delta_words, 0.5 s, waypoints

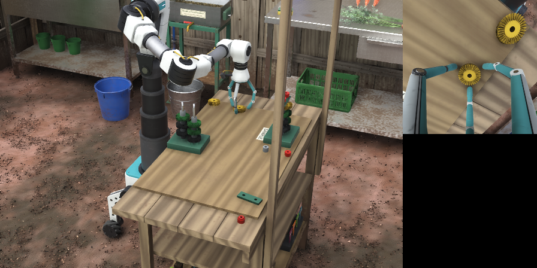R 173 1262 2394, 0 100 0, 36 0 93, 74, tips 0 -43 199, 37 22 200, -37 21 199. Base. Camera 1290, 0 51 86, 100 0 0

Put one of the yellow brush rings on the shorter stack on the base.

R down 2 tipaway 0 close 13t500505500i495497499m504498500 B500500500
